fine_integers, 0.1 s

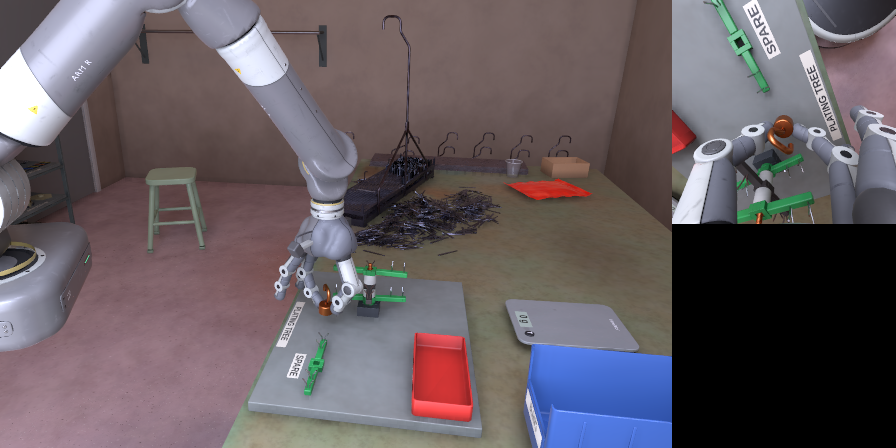R 572 106 80, 0 0 -100, -62 78 0, 21, tips 0 -25 175, 30 95 176, 0 20 177, -30 95 177. Base. Camera 383 -762 574, 22 91 -36, 97 -23 1
57180,10575,8038,10306,-29631,-32,2098,0,-2458,17496,3034,9496,17632,0,1970,17741,-3034,9464,17665,0,0,0

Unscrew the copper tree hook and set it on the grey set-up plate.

57073,10501,6268,10239,-29650,-21,610,0,-1380,17101,3034,9575,17581,0,219,17055,-3034,9456,17672,-4,0,4
